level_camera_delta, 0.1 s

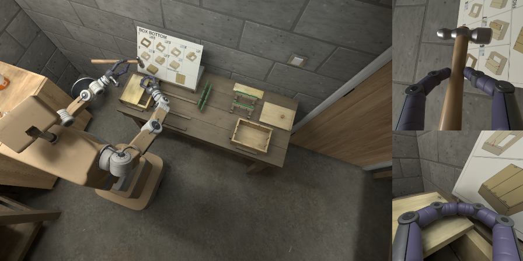R -360 1303 812, -56 3 83, 83 0 56, 0, tips 0 -6 130, 0 6 131. L -426 1128 801, 77 -22 60, 20 98 10, 15, tips 0 16 145, 0 -16 146. Base. Camera 1385, -1 95 31, 100 1 0

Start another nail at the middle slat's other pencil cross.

R500501500500500500500t500503499i500496498 L500499500500500499485t500474487i500537478 B500500500
